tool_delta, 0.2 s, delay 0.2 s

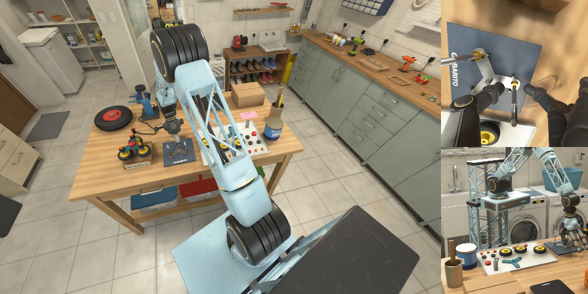R -273 782 720, 0 100 0, -41 0 91, 38, tips 0 -33 176, 30 124 157, 0 29 179, -30 121 160. Camera 1711, 0 76 65, 100 0 0

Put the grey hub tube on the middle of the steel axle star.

R493499417500500500499t500501500i500500500m500500500r500503497
